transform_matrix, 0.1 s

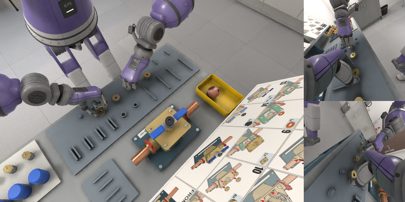R 314 -120 17, 40 1 -92, -2 100 0, 12, tips 15 26 124, 16 63 125, 6 44 69, -10 40 60. L 306 37 18, 0 0 -100, -22 98 0, 11, tips 15 -29 124, 15 -66 125, 6 -44 69, -10 -40 61. Base. Camera 655 -160 605, -37 30 -88, 66 75 -2
right matrix: -0.916 -0.021 0.400 0.314 -0.017 1.000 0.013 -0.120 -0.401 0.005 -0.916 0.017; gripper: 0.012; thumb: 0.015 0.026 0.124; index: 0.016 0.063 0.125; middle: 0.006 0.044 0.069; ring: -0.010 0.040 0.060
left matrix: -0.976 -0.217 -0.002 0.306 -0.217 0.976 0.004 0.037 0.001 0.005 -1.000 0.018; gripper: 0.011; thumb: 0.015 -0.029 0.124; index: 0.015 -0.066 0.125; middle: 0.006 -0.044 0.069; ring: -0.010 -0.040 0.061
base: 0.000 0.000 0.000

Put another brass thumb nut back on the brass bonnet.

right matrix: -0.916 -0.021 0.401 0.314 -0.017 1.000 0.013 -0.120 -0.401 0.005 -0.916 0.024; gripper: 0.000; thumb: 0.016 0.044 0.119; index: 0.018 0.046 0.119; middle: 0.006 0.044 0.066; ring: -0.010 0.040 0.058
left matrix: -0.976 -0.218 -0.001 0.307 -0.218 0.976 0.004 0.038 0.000 0.004 -1.000 0.029; gripper: 0.000; thumb: 0.016 -0.045 0.119; index: 0.018 -0.050 0.120; middle: 0.006 -0.044 0.067; ring: -0.010 -0.040 0.059
